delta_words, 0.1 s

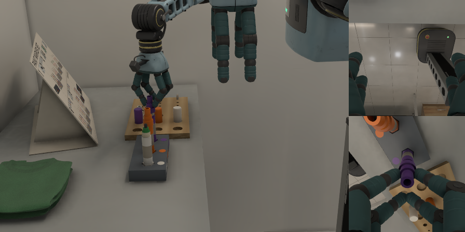R -73 415 1185, 0 100 -1, -88 0 48, 15, tips 19 -15 131, 19 16 131, -19 5 129, -19 -7 129. L 80 183 685, 0 100 0, 2 0 100, 112, tips 19 66 131, 19 -66 131, -19 -66 131, -19 66 131. Base. Camera 560, -2 37 93, 100 4 0

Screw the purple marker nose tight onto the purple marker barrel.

R right 10 down 1 near 11 cw 39 close 15t500508497i500486495m500493497r500506497 L right 0
